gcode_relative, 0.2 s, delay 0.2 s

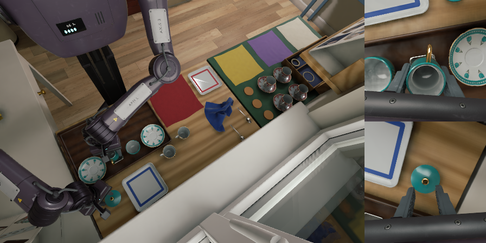R 539 -249 83, 15 7 -99, 43 -90 0, 35. L 390 -154 65, 26 -6 -96, -25 -97 -1, 50. Base. Camera 621 -41 886, -24 28 -93, 54 83 12

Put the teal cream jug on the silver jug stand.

T2 G91 G1 X-0.4 Y-0.4 Z-1.0 A0.0 B0.0 C0.0 S34.4
